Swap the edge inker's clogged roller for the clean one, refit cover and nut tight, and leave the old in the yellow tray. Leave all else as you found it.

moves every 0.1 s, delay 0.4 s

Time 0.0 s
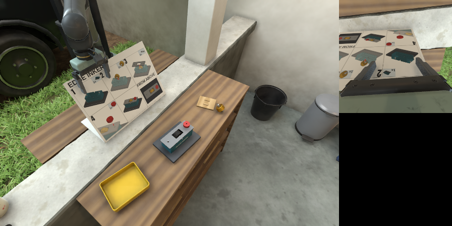C548 R427625399500600500440500420110e398575484

hold
R500499500
R500496500e500496500
R500491500e500491500
R500487500e500486500
R500484500e500483500
R500480500e500481500
R500476500e500480500
R500475500e500480499
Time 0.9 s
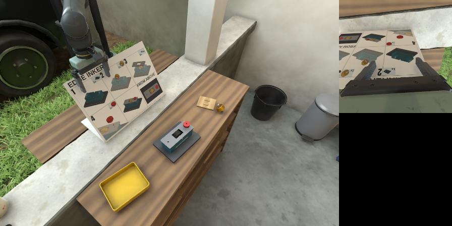C548 R427623399500600500440500420110e398573484

R500478500e500480500
R500479500e500480500
R500481500e500480500
R500481500e500480500
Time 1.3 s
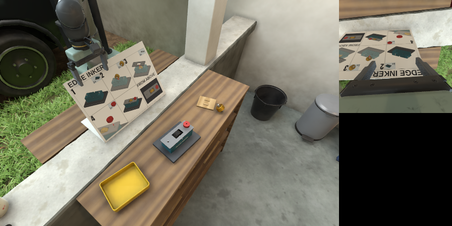C548 R427614399500600500440500420110e398565484

R500480500e500480500
R500480500e500480500
R500480500e500480500
R500480500e500480500
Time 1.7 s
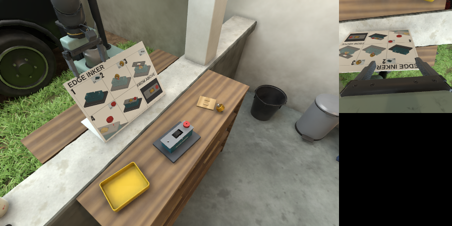C548 R427606399500600500440500420110e398556484

R500481500e500480500
R500480500e500480500
R500480500e500480500
R500481500e500480500
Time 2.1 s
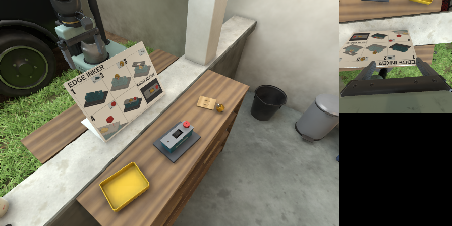C548 R427596399500600500440500420110e398547484

R500480500e500480500
R500480500e500480500
R500480500e500480500
R500481500e500480500
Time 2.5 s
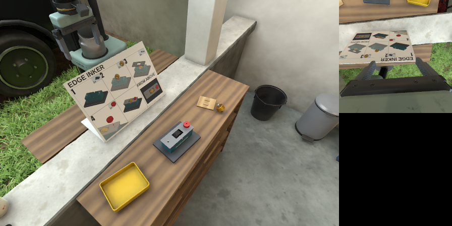C548 R427587399500600500440500420110e398538484

R500480500e500480500
R500480500e500480500
R500481500e500480500
R500481500e500480500
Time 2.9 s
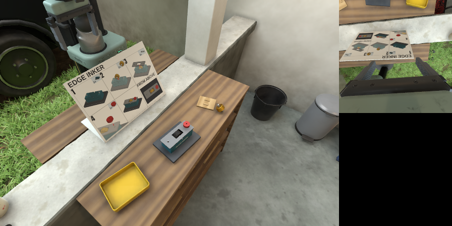C548 R427578399500600500440500420110e398530484

R500480500e500480500
R500479500e500480500
R500480500e500480500
R500481500e500480500
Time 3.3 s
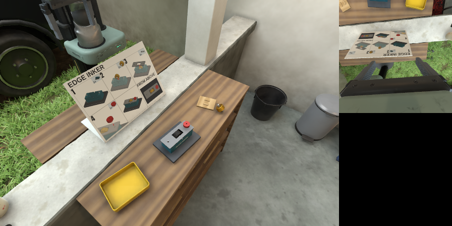C548 R427569399500600500440500420110e398521484

R500482500e500480500
R500485500e500480500
R500490500e500484500
R500494500e500491500
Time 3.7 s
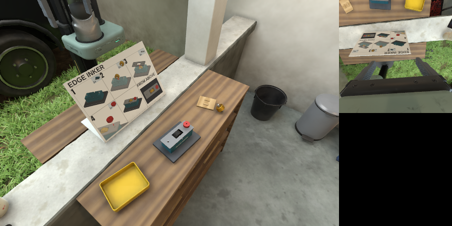C548 R427560399500600500440500420110e398512484

hold
hold
hold
hold
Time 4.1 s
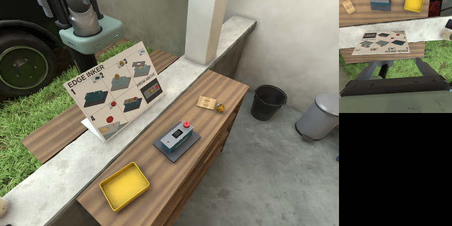C548 R427554399500600500440500420110e398504484

R501499502 B500498500
R503500504 B500496500
R503500504 B500494500
R504500505 B500493500
R505500507 B500491500
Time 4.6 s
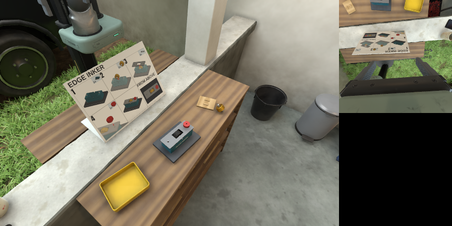C548 R427553399500600500440500420110e398503484

R506500509 B500490500
R507499509 B500489500
R508499510 B500488500
R508500511 B500486500
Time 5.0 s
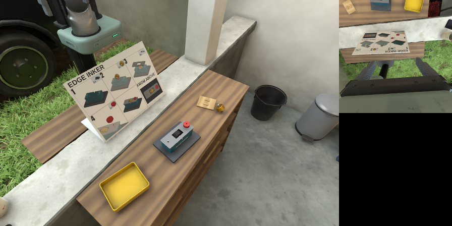C548 R427554399500600500440500420110e396502484

R508500512 B500485500
R509500513 B500485500
R510500513 B500484500
R510500513 B500484500
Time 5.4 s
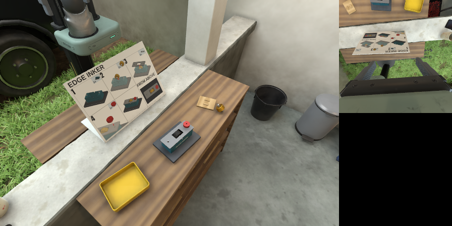C548 R427553399500600500440500420110e393501483

R509499513 B500484500
R509499513 B500484500
R509500512 B500484500
R509500512 B500485500
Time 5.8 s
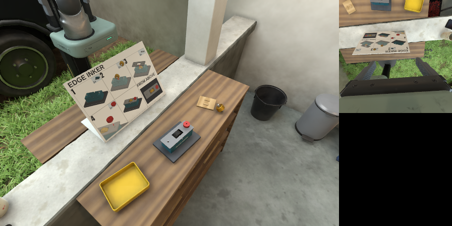C548 R427554399500600500440500420110e389500481

R509500513 B500486500
R508500511 B500487500
R508500510 B500487500
R507500509 B500488500
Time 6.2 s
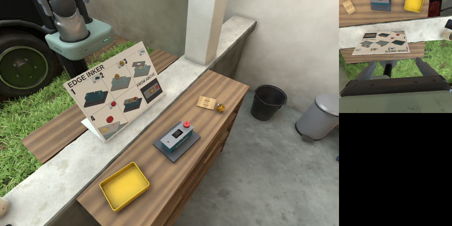C548 R427553399500600500440500420110e385498479

R506500509 B500490500
R505500507 B500492500
R505499506 B500493500
R503500504 B500494500
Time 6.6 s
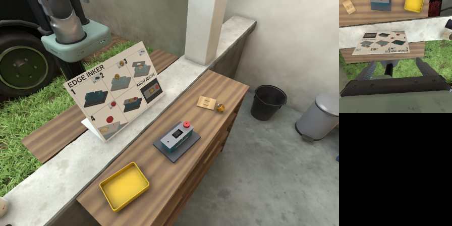C548 R427554399500600500440500420110e381497477

R502500503 B500496500
hold
hold
hold
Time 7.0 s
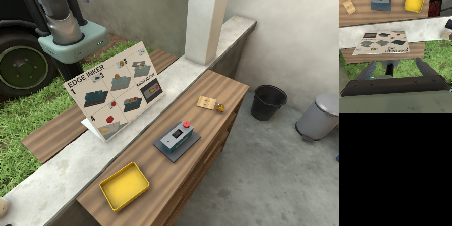C548 R427553400500600500440500420110e378497476

hold
R507508498499505499476
R515518495499510499500
R523527492499514498500
R528533490498518497500
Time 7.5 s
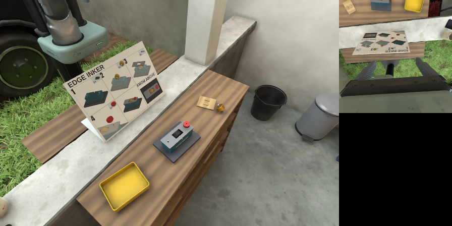C548 R427553400500600500440500420110e378497475

R531537490498520496500
R533539490498521496500
R533539490498521496500
R533539489498521496500
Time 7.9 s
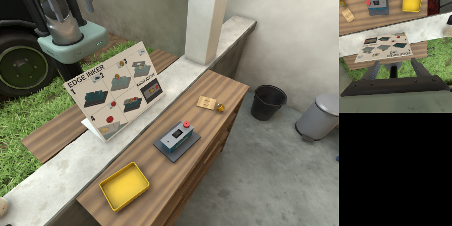C548 R433560397502600499430500429086e381498473

R533539489499522495500
R534539489499522494500
R533538489499521495500
R533539489499521495500
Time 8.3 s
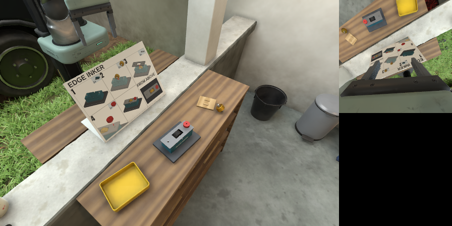C548 R445575393505600495413502451086e389503466

R533539489500521494500
R533539489500521494500
R533538489500521494500
R534539489500521494500
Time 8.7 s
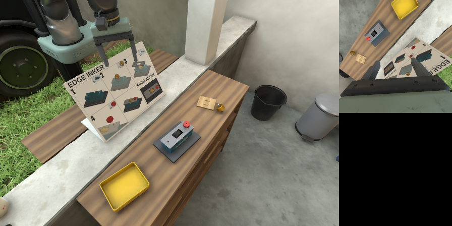C548 R460593388510599491402508482086e400510459

R533539489500521493500
R533539489500520493500
R532539489501520493500
R532540489501519493500
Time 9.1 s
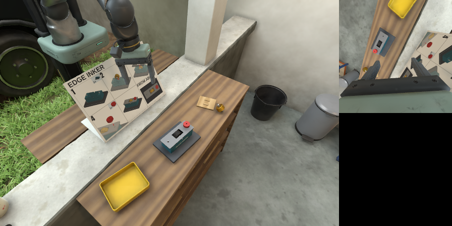C548 R475610383514598488402516514086e413521454

R531541488501517494500
R529541489501515494500
R523541489501511495500
R516538491500506497500
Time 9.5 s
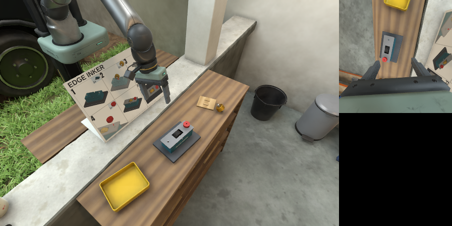C548 R491630378519597483416525548086e425536449

R510529493500503499500
R507519495
R503509497
hold
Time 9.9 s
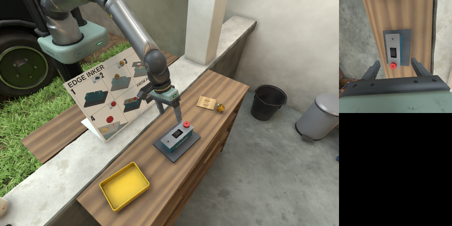C548 R503648373522595480431530566086e434555445

hold
R503511498
R506522497500499500500
R506527496
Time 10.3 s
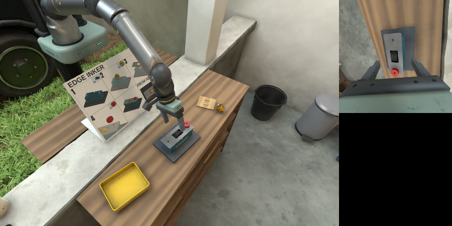C548 R506657371523595480433530568086e436565443

R506523495
R505520495
R504516496
R502509498
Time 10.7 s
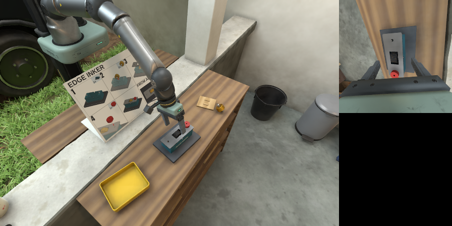C548 R507662370523595480432530567086e436570442

R501503500
hold
hold
R500500500500500500460
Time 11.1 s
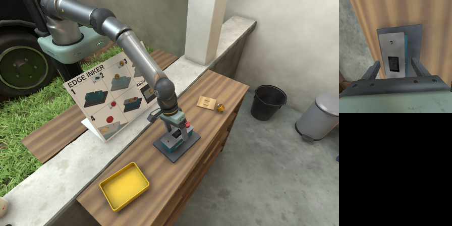C548 R509670368523595480432530567086e437582439

R500500500500500500460
R499500501500500500460
R498500502500500500460
R494500506501500502460
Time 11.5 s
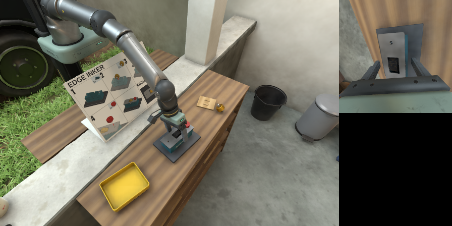C548 R509672368523595480432530567086e437583439

R489500511503500504460
R484500515505499505500
R482500517506499507500
R481501518506500507500
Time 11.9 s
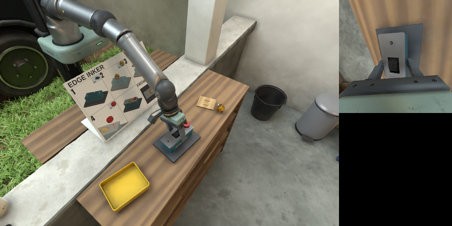C548 R509672368522595480432530567062e437582439

R479501520507500509500
R479501520508500509500
R479501521508500509500
R480502520508499509500
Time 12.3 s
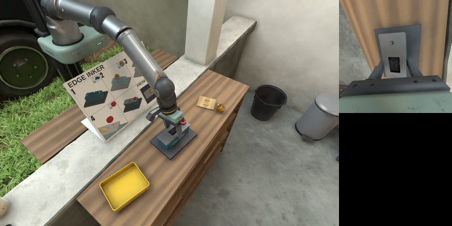C548 R505671372516598485430522568060e437578440

R483502516506499507500
R491502509505499505500
R497502503
R499502501
